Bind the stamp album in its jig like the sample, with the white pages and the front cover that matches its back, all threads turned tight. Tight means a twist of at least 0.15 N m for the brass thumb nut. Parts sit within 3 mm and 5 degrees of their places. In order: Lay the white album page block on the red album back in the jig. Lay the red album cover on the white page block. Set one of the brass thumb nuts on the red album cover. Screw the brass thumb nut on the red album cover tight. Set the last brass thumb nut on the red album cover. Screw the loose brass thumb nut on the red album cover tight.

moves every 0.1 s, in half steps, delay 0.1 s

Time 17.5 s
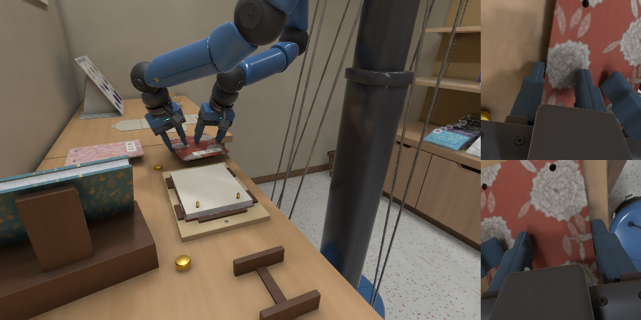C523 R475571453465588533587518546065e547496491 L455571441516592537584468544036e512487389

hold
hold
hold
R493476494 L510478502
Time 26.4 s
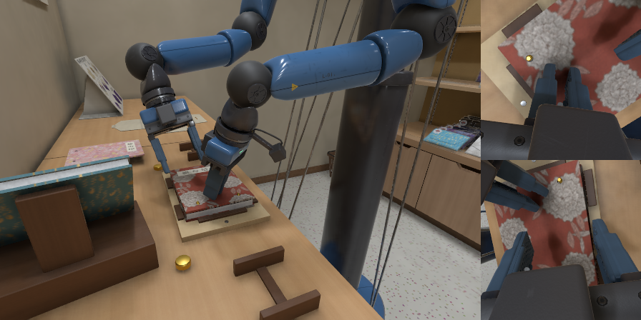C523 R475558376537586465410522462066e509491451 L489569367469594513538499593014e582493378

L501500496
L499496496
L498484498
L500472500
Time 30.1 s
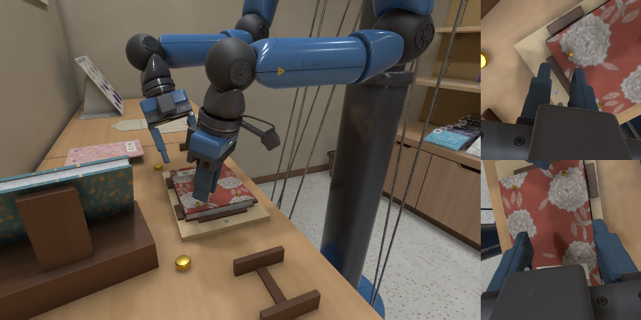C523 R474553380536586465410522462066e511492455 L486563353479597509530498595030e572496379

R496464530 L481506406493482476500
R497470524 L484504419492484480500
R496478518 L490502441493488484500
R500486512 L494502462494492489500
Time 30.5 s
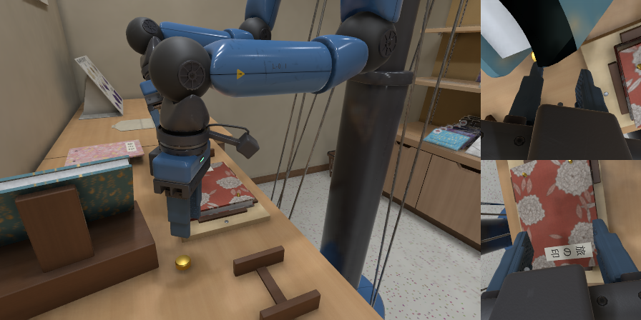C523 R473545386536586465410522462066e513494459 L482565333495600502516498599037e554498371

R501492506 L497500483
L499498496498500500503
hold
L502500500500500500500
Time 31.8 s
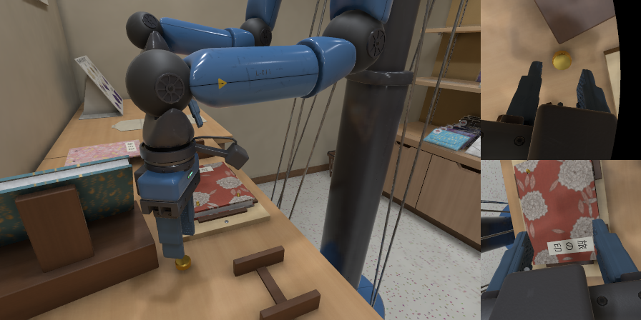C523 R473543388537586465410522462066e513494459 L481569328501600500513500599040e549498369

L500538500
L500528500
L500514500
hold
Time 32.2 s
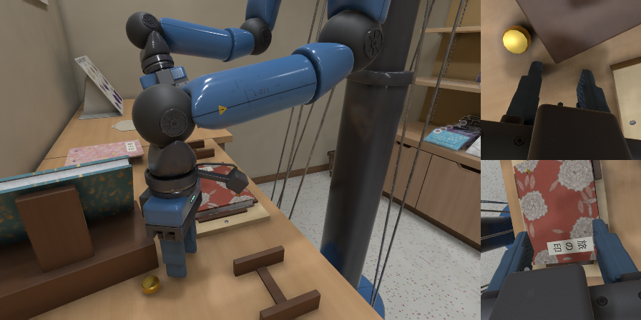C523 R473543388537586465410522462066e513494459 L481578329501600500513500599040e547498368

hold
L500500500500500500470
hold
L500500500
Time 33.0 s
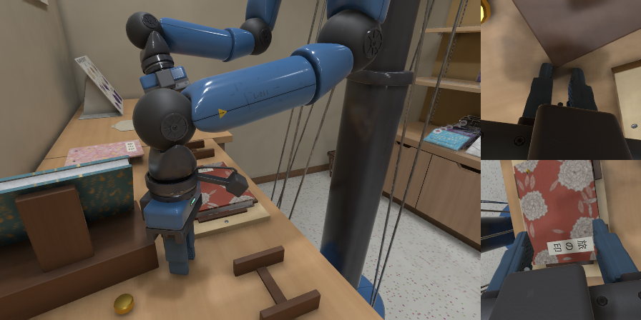C523 R473543388537586465410522462066e513494459 L481579329500600500513500599014e547498368

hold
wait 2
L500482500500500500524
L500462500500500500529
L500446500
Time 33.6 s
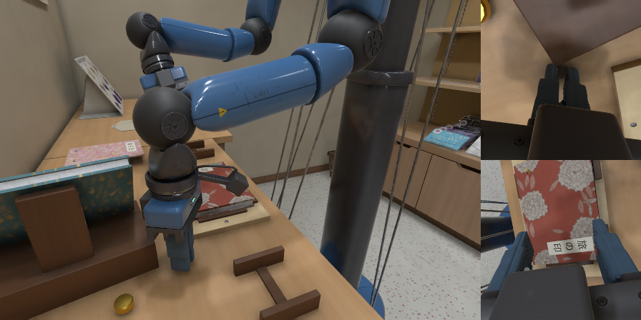C523 R473543388537586465410522462066e513494459 L481577329500600500513500599010e548498368

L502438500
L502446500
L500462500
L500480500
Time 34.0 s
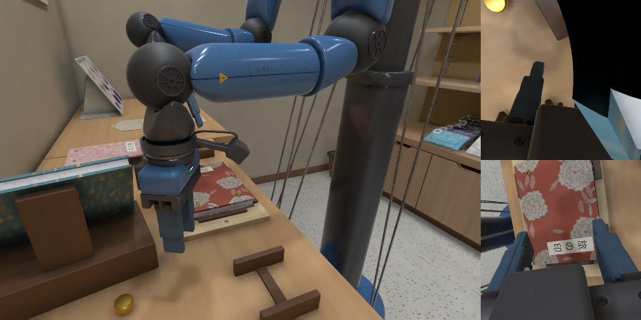C523 R473543388537586465410522462066e513494459 L481565329500600500513500599039e550498369

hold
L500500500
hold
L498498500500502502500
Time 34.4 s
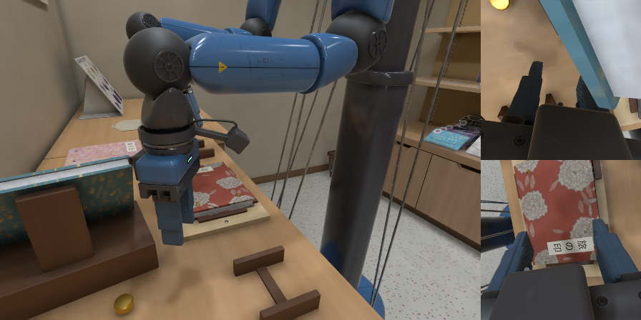C523 R473543388537586465410522462066e513494459 L481562329500600500513500599039e550498369

L492500488503512507500
L483502472508524512500
L469504453510538518500
L457506442509548524500
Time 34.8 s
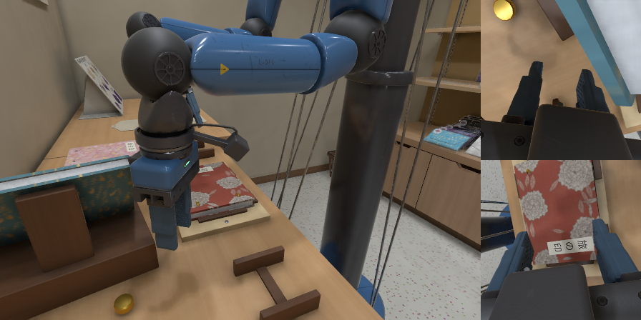C523 R473543388537586465410522462066e513494459 L479563326496600503522498597039e548498368

L449506442507546524500
L447502452506538520500
L456500464503528513500
L472500478500518508500
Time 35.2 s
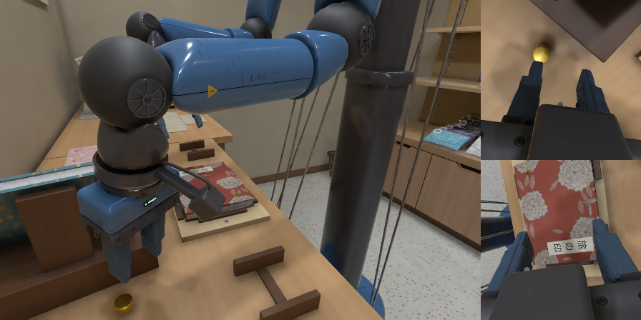C523 R473543388537586465410522462066e513494459 L468564314482597513553498585039e539496359

L487498491499510504500
hold
hold
hold
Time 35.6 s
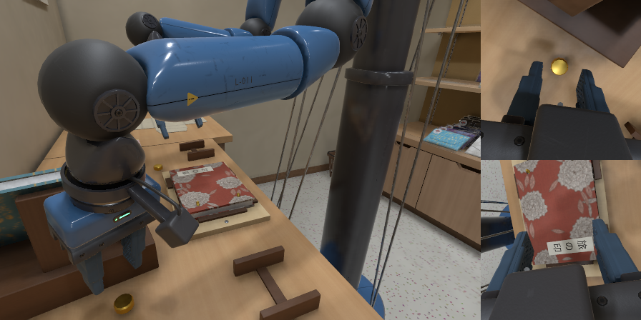C523 R473543388537586465410522462066e513494459 L464564311480597516561500579039e535495355

L500520500
L502540500
L502548500
L500548498
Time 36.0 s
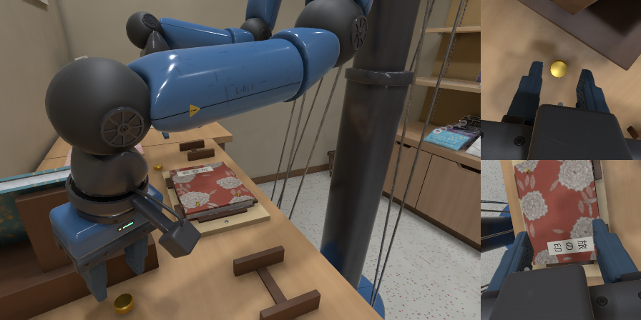C523 R473543388537586465410522462066e513494459 L465568311480597516561500579039e535495355

L500540498
L500528500
L502514502
hold
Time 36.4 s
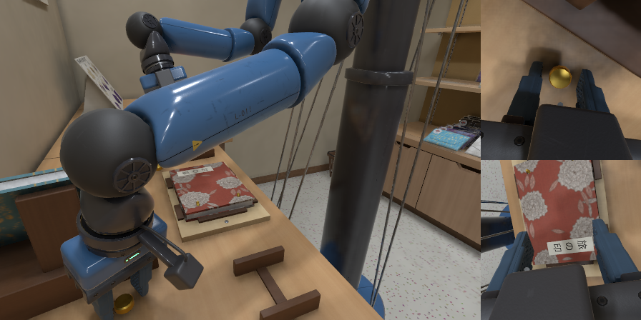C523 R473543388537586465410522462066e513494459 L465577311480597516561500580039e533494353

hold
L500500500502500500471
hold
hold
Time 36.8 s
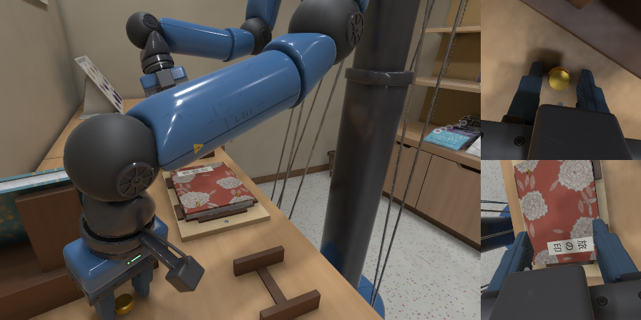C523 R473543388537586465410522462066e513494459 L465578311479597516561500580039e533494352

hold
hold
hold
hold
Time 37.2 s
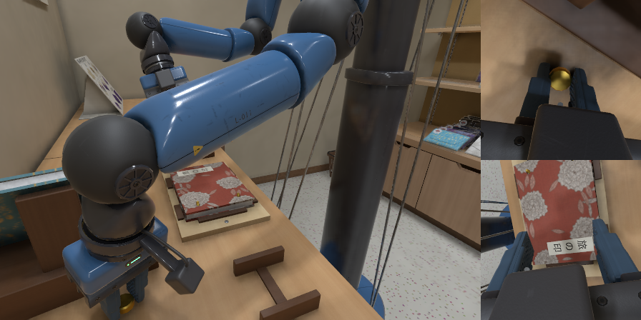C523 R473543388537586465410522462066e513494459 L465578311479596516561500580024e532494352

hold
L500480500
L502458500
L512442511500496502500
L526434524500488502500
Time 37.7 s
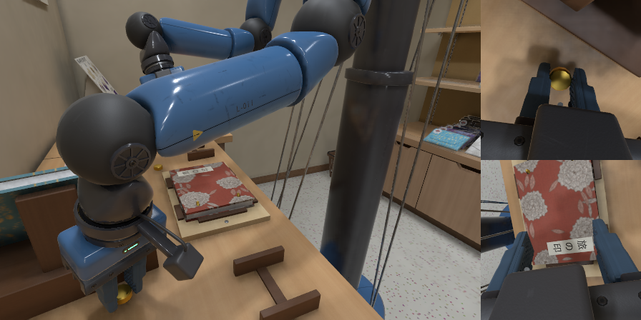C523 R473543388537586465410522462066e513494459 L465572311479596516560500580024e534495354

L542444552501476504500
L554460576503464505500
L550474594504454503500
L540484604502450500500
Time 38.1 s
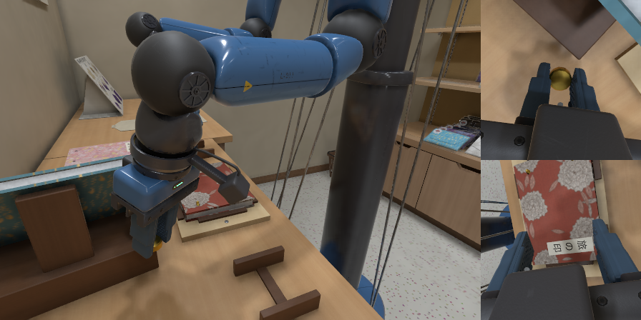C523 R473543388537586465410522462066e513494459 L475561324473596511542501591024e548498367

L528494610502450498500
L518500610503452496500
L512504600501456496500
L511504586501462496500
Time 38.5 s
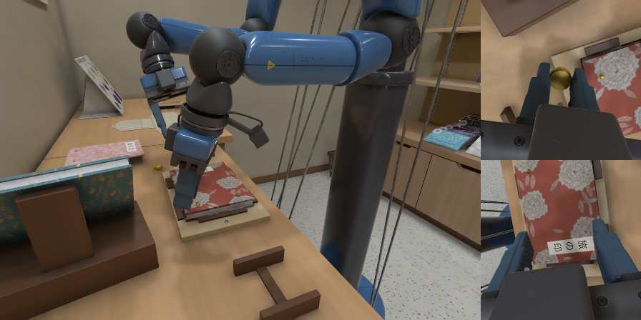C523 R473543388537586465410522462066e513494459 L480559347473596501505500600024e568497378

L509502563502472498500
L506500542502482500500
L502500521
L501498506
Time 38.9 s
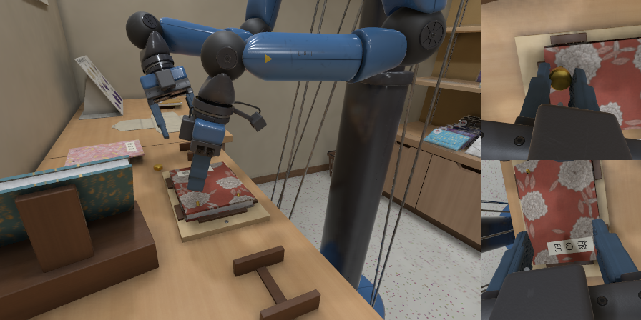C523 R473543388537586465410522462066e513494459 L482560360474597497487500599024e576495375

hold
hold
L500514500
L500528498
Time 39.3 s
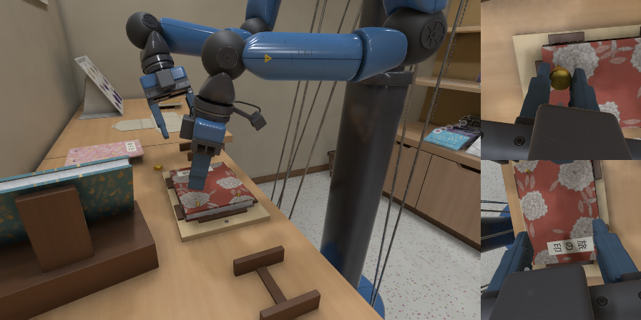C523 R473543388537586465410522462066e513494459 L482560360474597497487500599024e576495374

L500532498
L498528500
L500520500
L500514500
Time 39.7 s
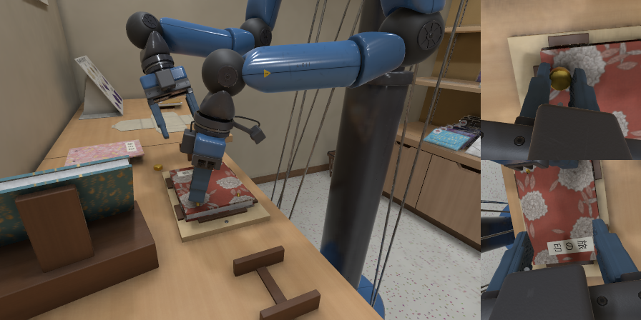C523 R473543388537586465410522462066e513494459 L482567360474597497487500599024e575495374

L500510500
L500508500
hold
hold
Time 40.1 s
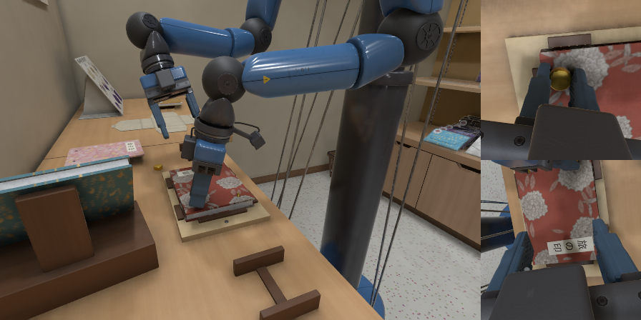C523 R473543388537586465410522462066e513494459 L482569360474597497487500599024e574495374

L500500500500500498515
hold
hold
hold
hold
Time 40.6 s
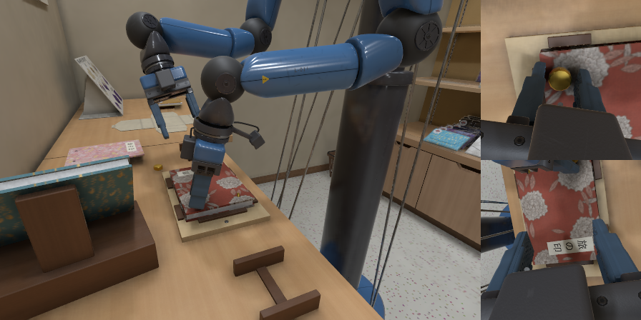C523 R473543388537586465410522462066e513494459 L482569360475597497487500599039e574496374

hold
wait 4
L502500500504480499500
L502500500511458498500
L500500500515436497500
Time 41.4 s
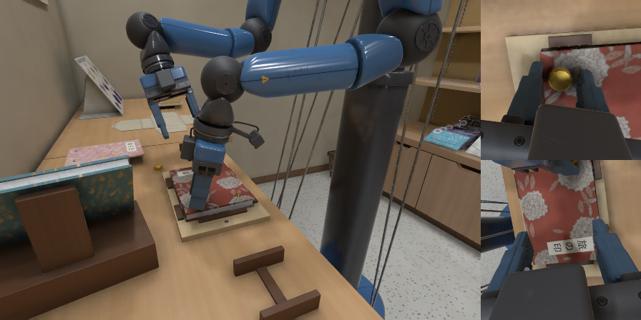C523 R473543388537586465410522462066e513494459 L482569360475597497481498598039e574496374

L500500500519418496500
L500500500522406494500
L500500500522402494500
L502500500520400494500
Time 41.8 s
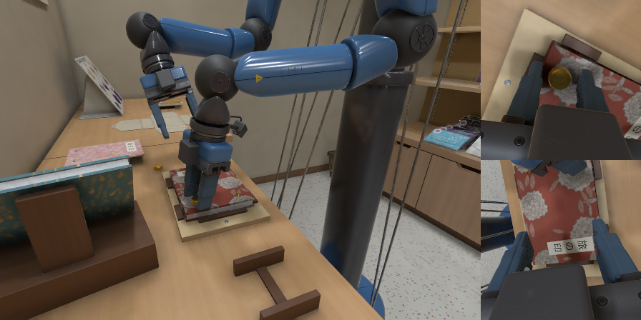C523 R473543388537586465410522462066e513494459 L482569360480598497430488570039e571496374

L502500500518400493500
L500498500516400493500
L500498500514400493500
L502500500512398492500
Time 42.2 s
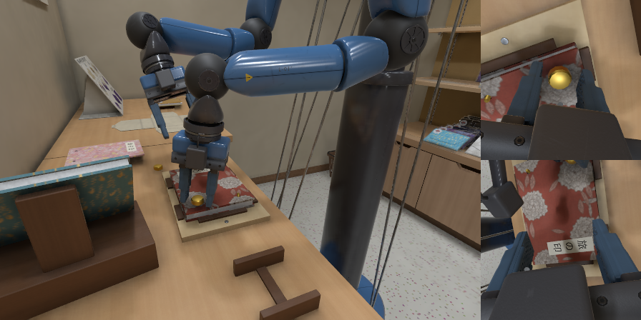C523 R473543388537586465410522462066e513494459 L482569360487599498401487500039e568497373

L502500500509398494500
L500500500507400493500
L500500500507400493500
L502500500506404493500
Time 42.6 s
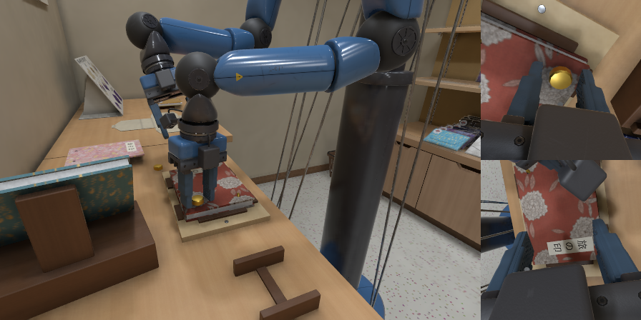C523 R473543388537586465410522462066e513494459 L482569360494600499429495430039e564497372

L502500500504414493500
L500500500503436495500
L500500500501458496471
L500500500500478498500
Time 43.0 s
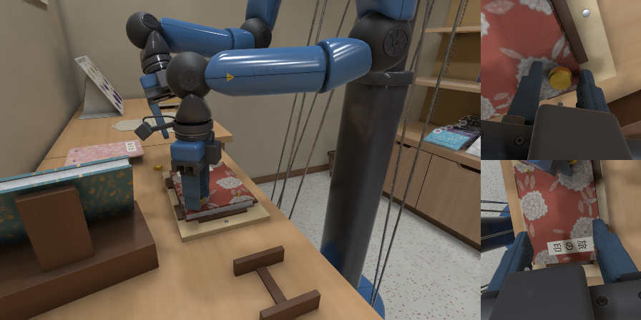C523 R473543388537586465410522462066e513494459 L483569360499600500484500401039e561498372

L500502500
hold
hold
hold
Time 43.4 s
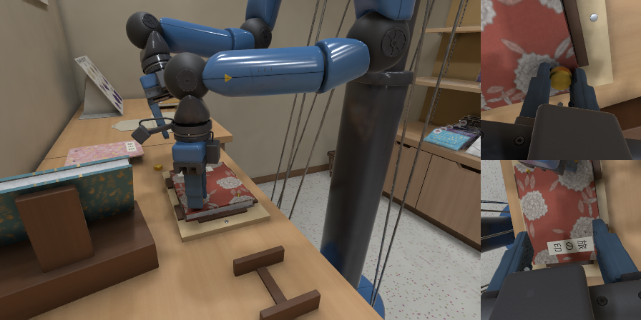C523 R473543388537586465410522462066e513494459 L482570360500600500493500400024e560498372

hold
L502500500500538500500
L502502500500578500500
L502502500500600500500
L502500500500610500500
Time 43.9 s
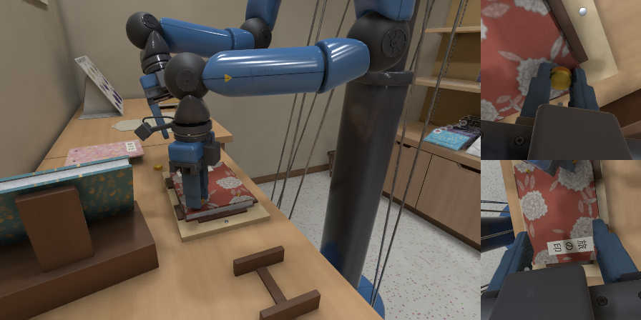C523 R473543388537586465410522462066e513494459 L482570360500600500465500406024e560498372

L502502500500614500500
L502502500500614500500
L502502500500614500500
L502502500500616500500
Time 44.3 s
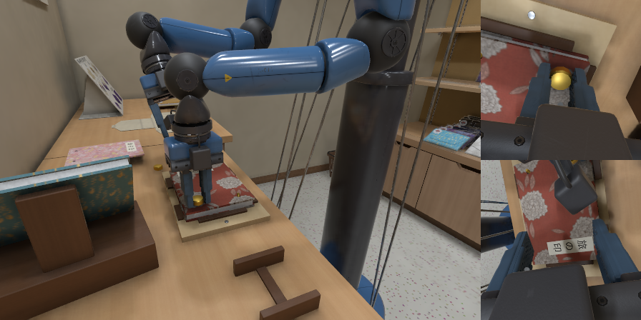C523 R473543388537586465410522462066e513494459 L482570360500600500407500464024e561498372

L502502500500616500500
L502500500500614500500
L502500500500614500500
L502502500500616500500
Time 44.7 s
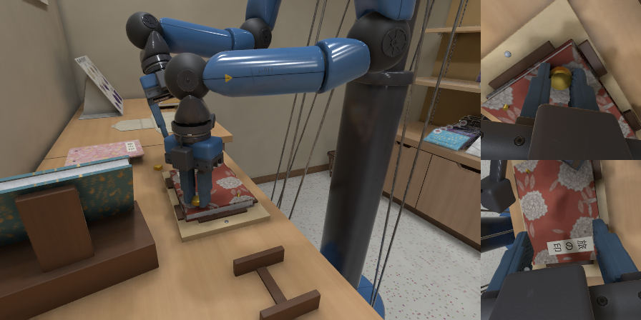C523 R473543388537586465410522462066e513494459 L482570360500600500413500549024e561498372

L500502500500616500500
L500502500500614500500
L502500500500614500500
L502500500500616498500
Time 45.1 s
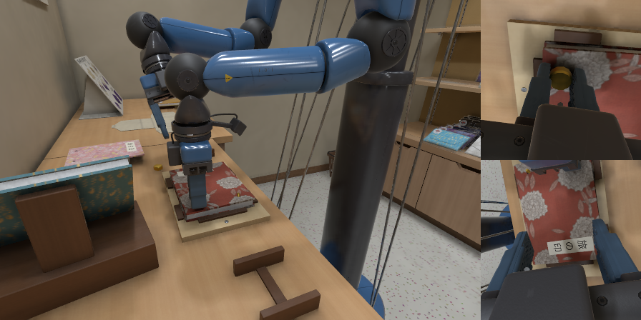C523 R473543388537586465410522462066e513494459 L482570360500600500482500598024e561498372

L500502500500616498500
L500500500500614500500
L500500500500614500500
L500502500500614500500
